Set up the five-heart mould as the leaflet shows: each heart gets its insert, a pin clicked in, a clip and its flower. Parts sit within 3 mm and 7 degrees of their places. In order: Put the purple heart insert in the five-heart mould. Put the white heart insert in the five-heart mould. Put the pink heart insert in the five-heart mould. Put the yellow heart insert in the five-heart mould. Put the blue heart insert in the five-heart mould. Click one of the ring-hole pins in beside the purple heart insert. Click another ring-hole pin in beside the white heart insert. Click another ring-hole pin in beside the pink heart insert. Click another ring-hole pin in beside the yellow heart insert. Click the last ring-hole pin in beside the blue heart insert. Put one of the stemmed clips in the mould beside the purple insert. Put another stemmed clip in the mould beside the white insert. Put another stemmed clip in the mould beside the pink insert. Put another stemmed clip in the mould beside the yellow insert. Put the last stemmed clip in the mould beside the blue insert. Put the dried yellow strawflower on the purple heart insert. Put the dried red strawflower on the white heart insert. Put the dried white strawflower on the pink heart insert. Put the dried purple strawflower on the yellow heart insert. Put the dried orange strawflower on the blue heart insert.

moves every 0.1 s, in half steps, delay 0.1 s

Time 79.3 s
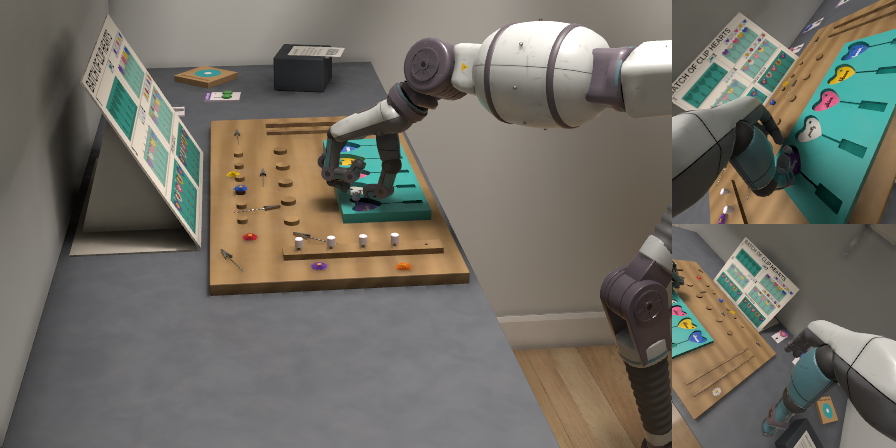C524 R501609790500600499412499453119t521486652i530630654m506630655e599478835 L512667649488599490591507459009t524462633i526421635m509446592e635599578

L529478415t500501500i500499500m500500501
L536486395e569472460
L537496391e572474462
L534502399e565482469
L528508416e550488477
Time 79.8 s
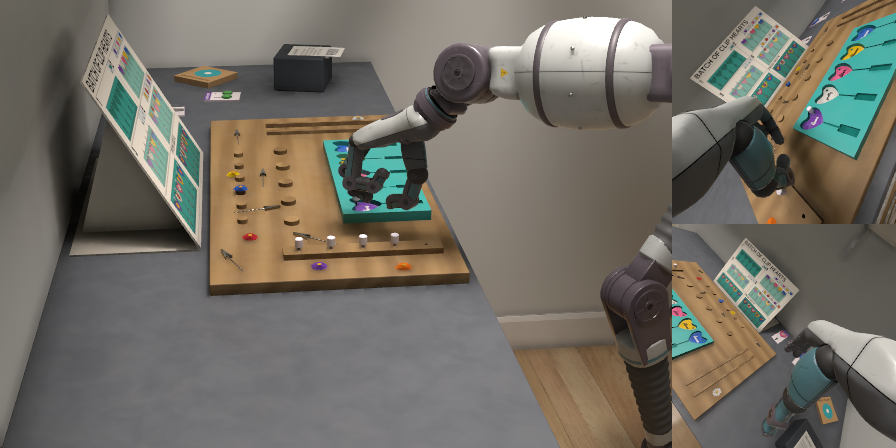C524 R501609789499600499412499453119t521486652i530630654m506630655e599478835 L521664626488599490591507459009t524463633i526420635m509446593e650593570

L517506442
L509504466
L506502486
hold
hold
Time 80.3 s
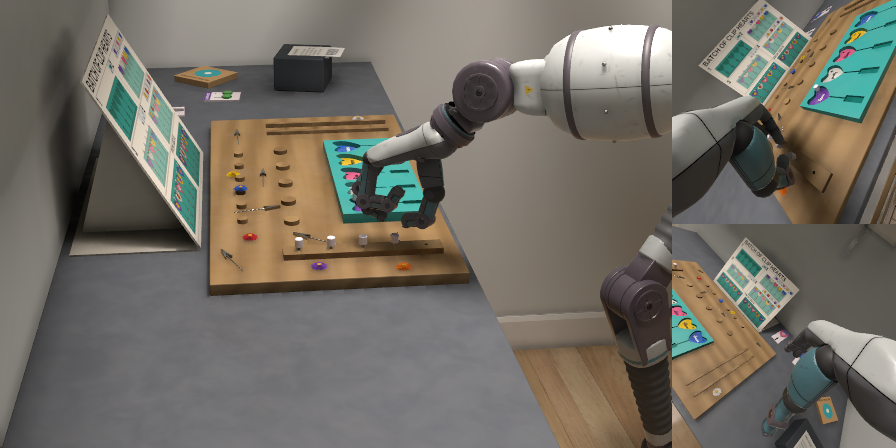C524 R501609789499600499412499453119t521486652i530630654m506630655e599478835 L525665614488599490591507459010t524463633i526420635m509446593e658592566

hold
L497508500
L499518499
L500524500
L500524500
L500520500
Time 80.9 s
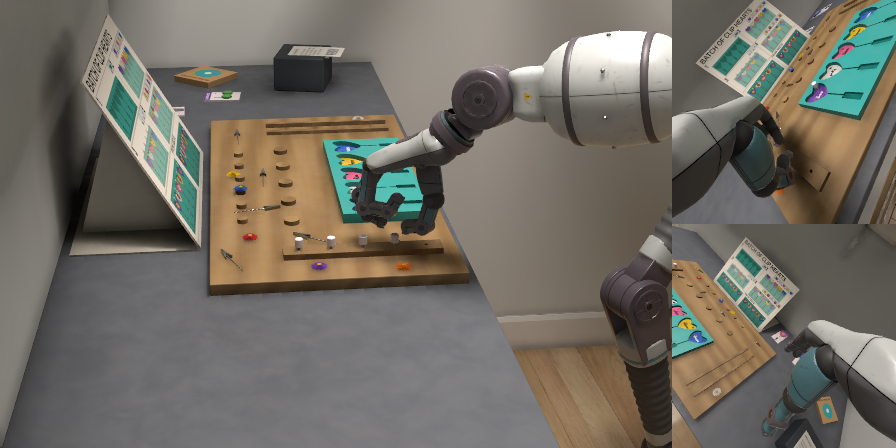C524 R501609789499600499412499453119t521486652i530630654m506630655e599478835 L525669614488599490591507459010t524463633i526420635m509446593e658594567

L500514500
hold
hold
Lt500498500i500501500
Lt500495501i500504501
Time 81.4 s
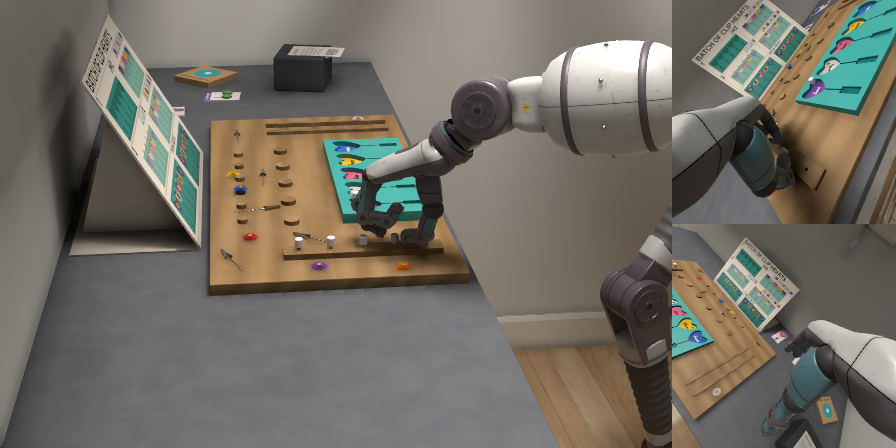C524 R501609789499600499412499453119t521486652i530630654m506630655e599478835 L525671614488599490591507459010t524463633i526420635m509446593e658595567

Lt500495500
Li500505500
Lt500498500i501505500
Lt500498500i501505500
Lt500498500i501505500
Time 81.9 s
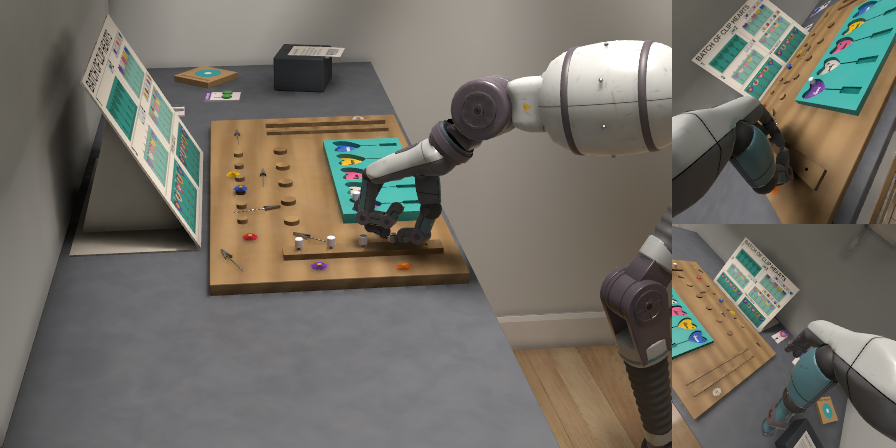C524 R501609789499600499412499453119t521486652i530630654m506630655e599478835 L525671614488599490591507459001t524458633i527427636m509446593e658595567

Lt500501500i500501500
Lt500499499i500502499m500500499
Lt501497498i501503498m500501496
hold
Lt501495498i501504498m500500496
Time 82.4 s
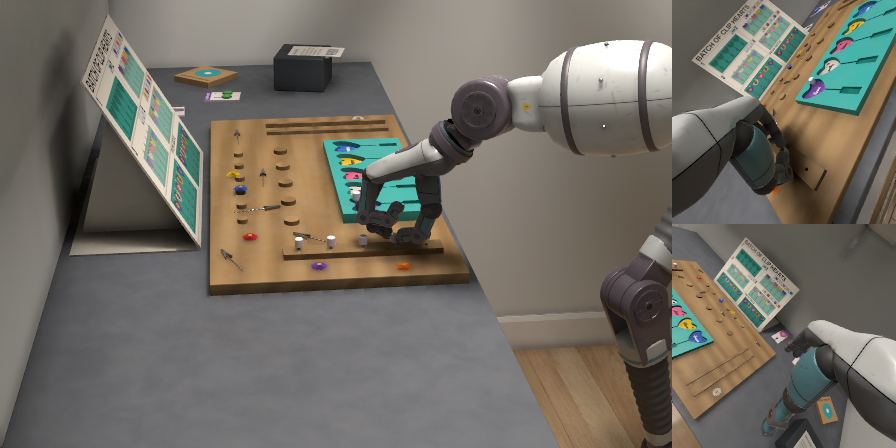C524 R501609789499600499412499453119t521486652i530630654m506630655e599478835 L525671614488599490591507459000t524457633i528429635m509446590e658595567

Lt500496499m500500496
Lm500500496
Lm500500496
Lm500500496
L500492500t501496499m500500496
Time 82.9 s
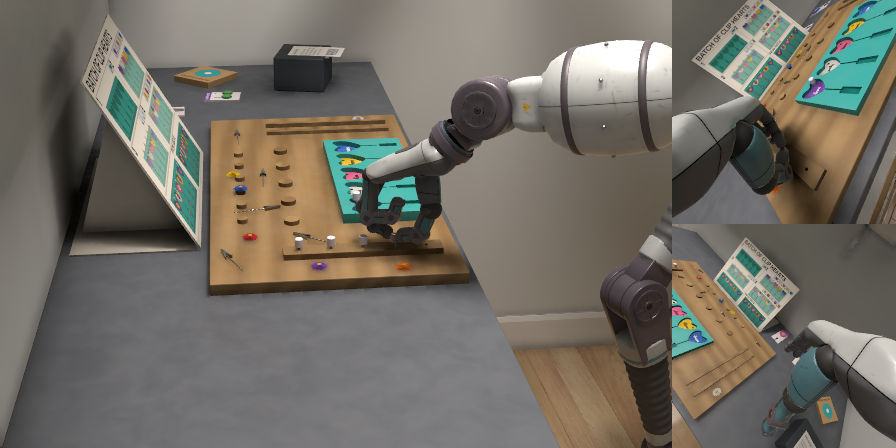C524 R501609789499600499412499453119t521486652i530630654m506630655e599478835 L525671614488599490591507459000t524457633i528429635m509446583e658595567

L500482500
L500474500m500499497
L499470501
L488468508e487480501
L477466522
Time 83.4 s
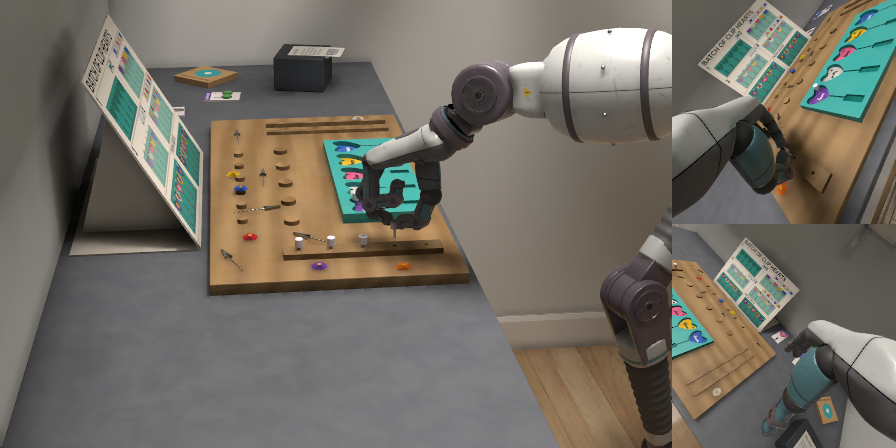C524 R501609789499600499412499453119t521486652i530630654m506630655e599478835 L524664615488599490591507460000t524456633i528429635m509445579e657592567

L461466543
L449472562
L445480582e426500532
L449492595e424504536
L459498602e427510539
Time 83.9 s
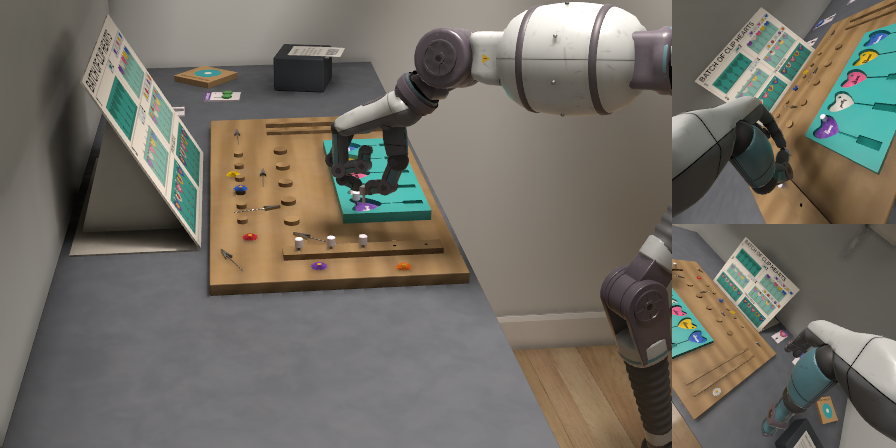C524 R501609789500600500412499453119t521486652i530630654m506630655e599478835 L512658631488599491591507459000t524456633i528429635m509445579e645591572

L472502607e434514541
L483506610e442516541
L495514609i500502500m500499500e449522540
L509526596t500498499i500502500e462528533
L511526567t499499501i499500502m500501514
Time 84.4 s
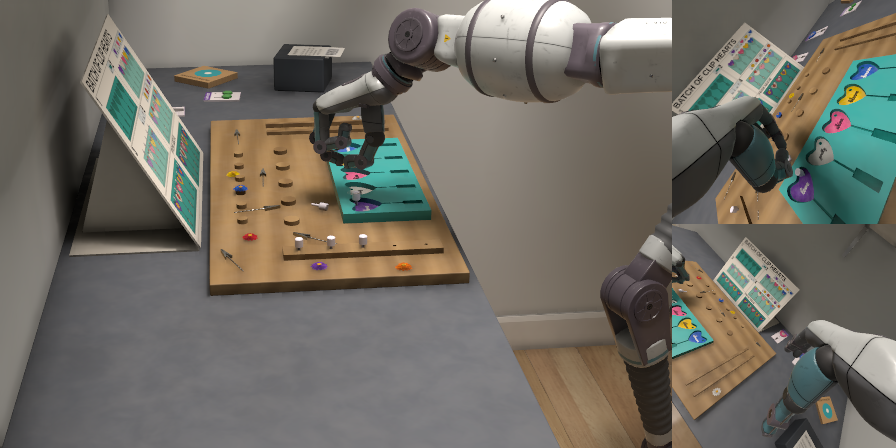C524 R501609789500600500412499453119t521486652i530630654m506630655e599478835 L507660660488599490591507460000t525453632i528434634m509445579e627595582

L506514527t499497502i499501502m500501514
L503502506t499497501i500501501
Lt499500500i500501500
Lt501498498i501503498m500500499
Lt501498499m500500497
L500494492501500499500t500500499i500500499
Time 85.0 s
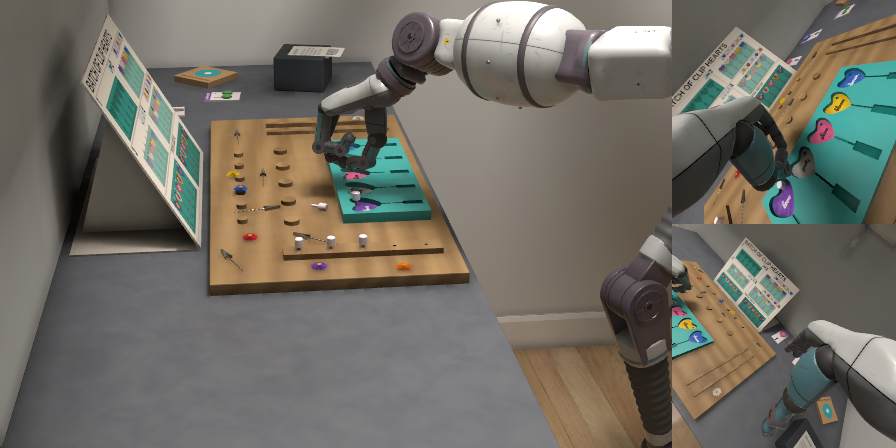C524 R501609789499600499412499453119t521486652i530630654m506630655e599478835 L508663666488599490591507460000t524451633i528434635m509446592e624598585

L499484476504500499500t500506500i499493500m499500500
L499474452507500496500t500512501i498487500m500500503
L499470429511500495500t500512501i498487500
L498466419513502496500
L498466422511502495500e535474473
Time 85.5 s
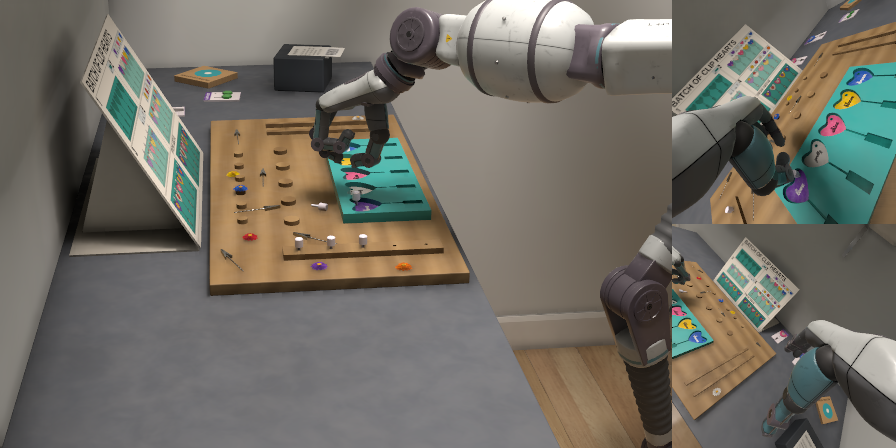C524 R501609790499600499412499453119t521486652i530630654m506630655e599478835 L508658656490599495591507460007t524461634i526423635m509446593e629595581

L499466441510500496500e525476479
L500466462507500496500e515480486
L500480483
L499488493
hold
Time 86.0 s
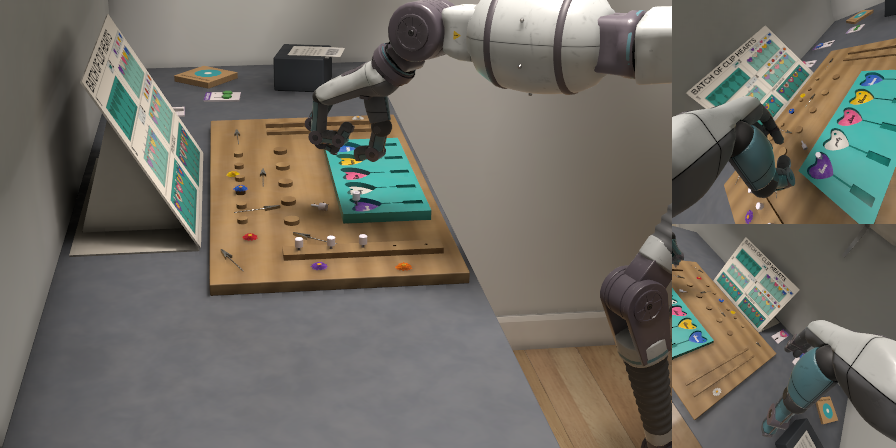C524 R501609789499600499412499453119t521486652i530630654m506630655e599478835 L508650643494600503591507459011t524464634i526420635m509446593e635589576

hold
L496500501500508500500t500498499
L493500507500518500500t500495499i500504500
L488500511500534500500t500497499i500502499
L485502514500548500500t501493498i501506498m500500497
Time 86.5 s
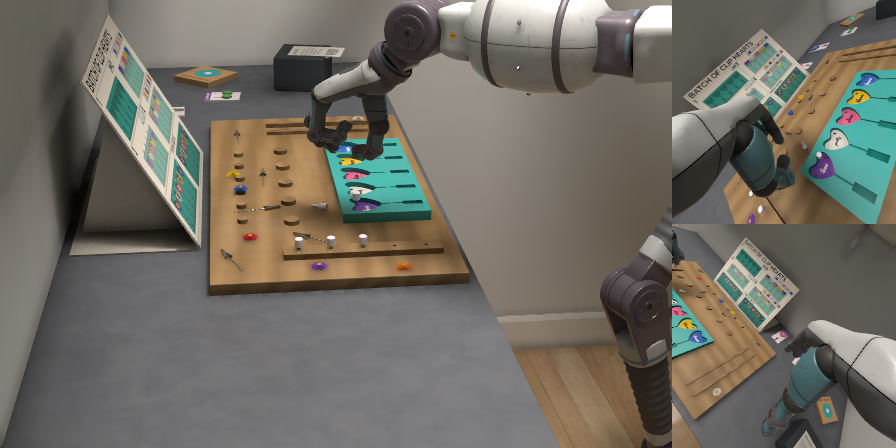C524 R501609789499600499412499453119t521486652i530630654m506630655e599478835 L507649644494600503587507451007t524461633i526421635m509446593e633590578

L483506516500558500500t500500501i500502500m499500500
L481512518501562499500t500501500i500501500m500500501
L480520519501564499500t500503501i500499501e436528555
L478530521500566500500t500500499i500500501e427524566
L478538521500568500500t501494498i501505498m500500497e420522578
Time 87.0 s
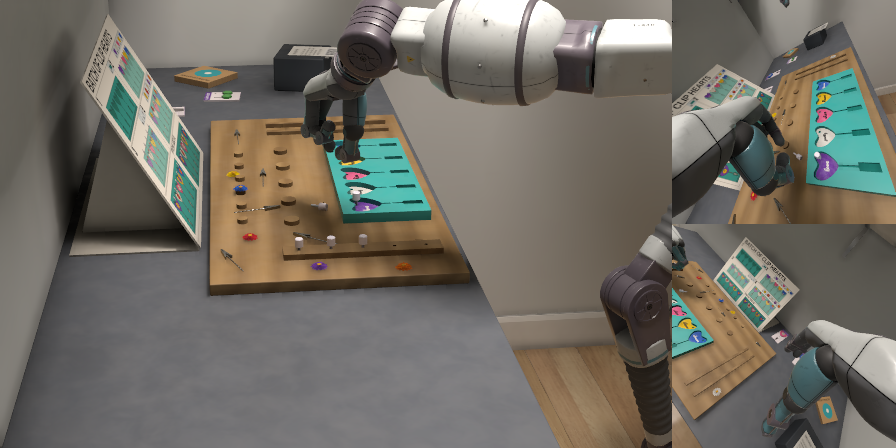C524 R501609789499600500412499453119t521486652i530630654m506630655e599478835 L503652648496600506552507415005t524461633i527424634m509446593e622597586

L478544521499568499500t500499500i500501500m499500500e415516591
L477546519499568499500m500500501e409508605
L478544521499566499500e408498618
L481538518496558498500
L484530515496550498500t500500501
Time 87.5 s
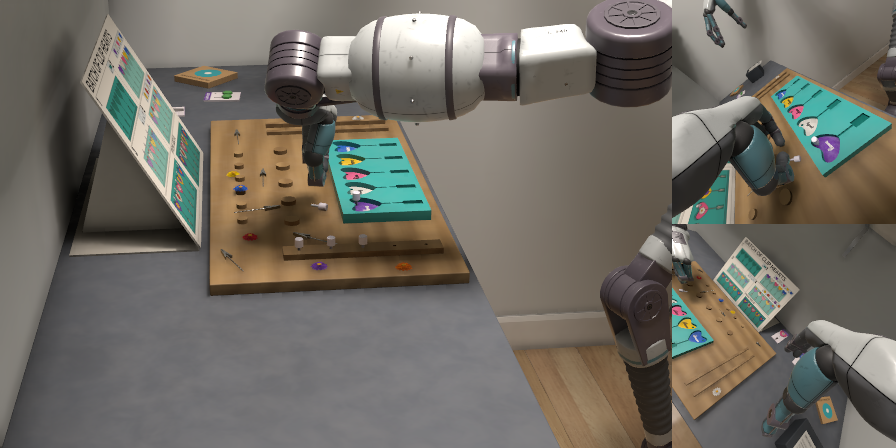C524 R501609789499600500412499453119t521486652i530630654m506630655e599478835 L497663653500600509491509401004t525459633i527425635m509446593e599601611

L491524511496536498500
L496514507496522498500
L497506500
hold
hold
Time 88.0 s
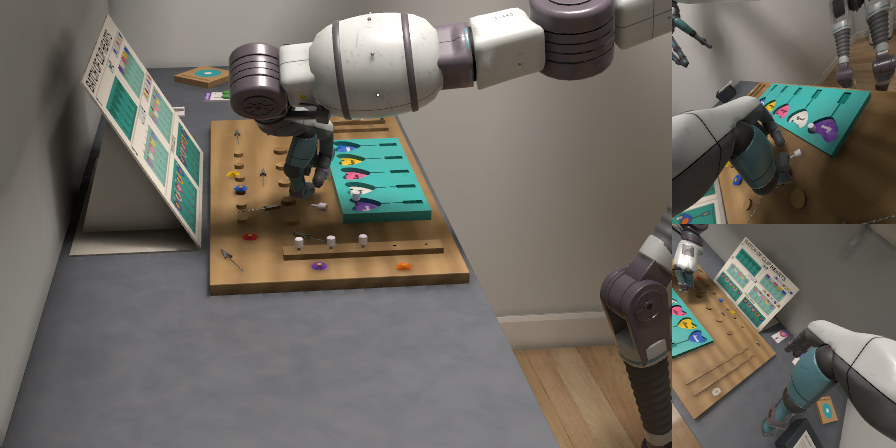C524 R501609790499600499412499453119t521486652i530630654m506630655e599478835 L495668656502600508463508408004t525459633i527425635m509446593e587598633

L500500500
hold
L500508500
L503518500497502500500
L503524500
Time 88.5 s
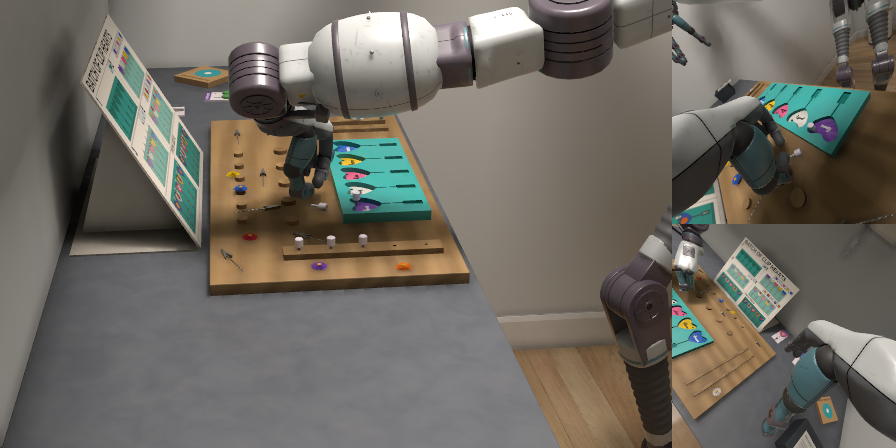C524 R501609789499600499412499453119t521486652i530630654m506630655e599478835 L495670656503600507463507408004t525459633i527425635m509446593e587599633

L500524500
L500522500
L501516501
L501508501
L500502500
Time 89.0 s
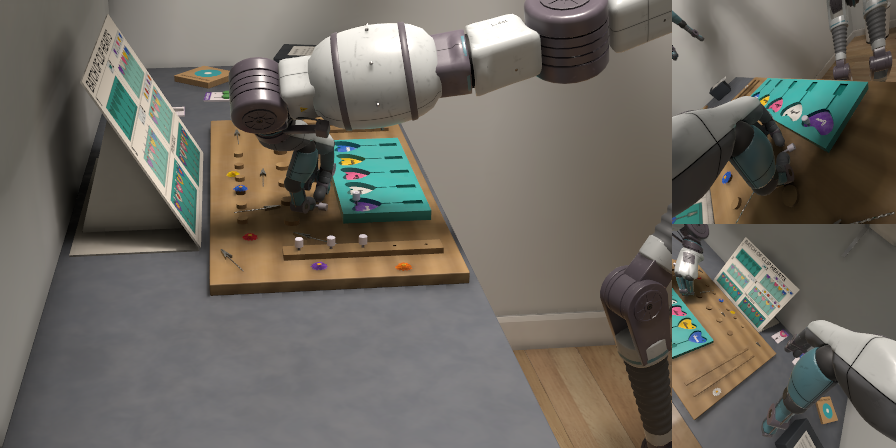C524 R501609789499600499412499453119t521486652i530630654m506630655e599478835 L495675656503600506462507408004t525459633i527425635m509446593e586601636

hold
Lt499497500i500502501
Lt499495500i500504501
Lt500495500i501505500
Lt501496500i501506500
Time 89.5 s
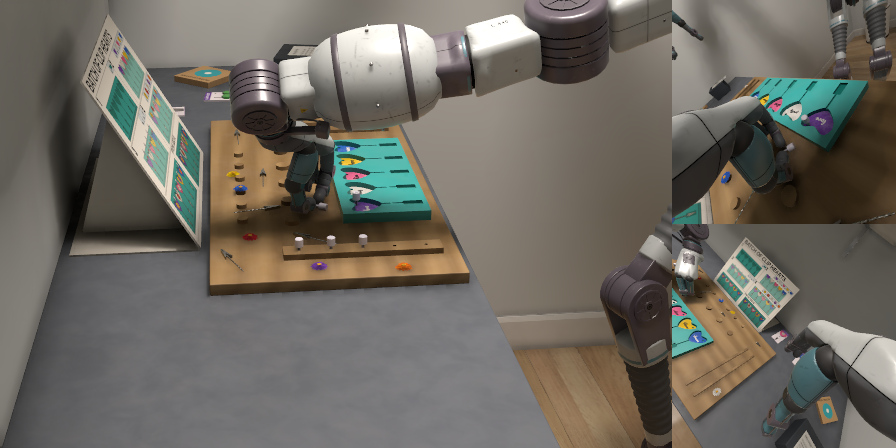C524 R501609789499600499412499453119t521486652i530630654m506630655e599478835 L495675656503600506462506408000t524456633i527427636m509446593e586601636

Lt500497500i500505500
Lt500497500i500505500
Lt500496500
Lt500499500i500501500
Lt500498498i500503498m500500499
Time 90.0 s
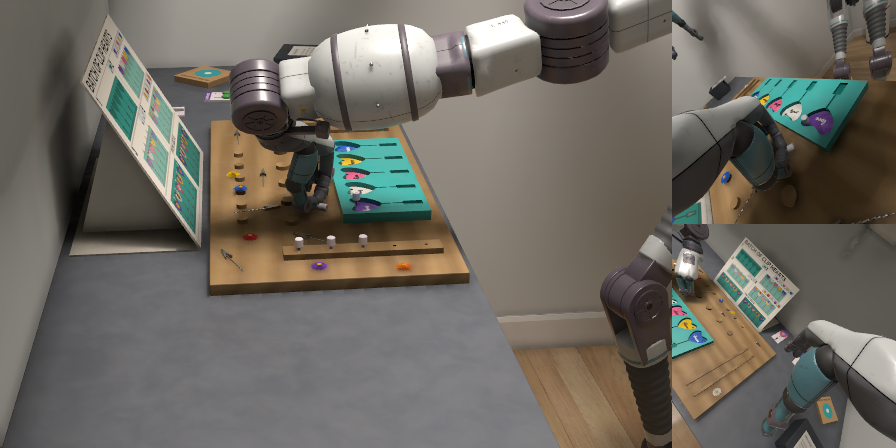C524 R501609789499600499412499453119t521486652i530630654m506630655e599478835 L495675656503600506462506408000t524451634i527434636m509446593e586601636

Lt501497497i501505497m500501496
hold
L500498500m500500496
L500490500m500500496
L501482499500496500500m500500496
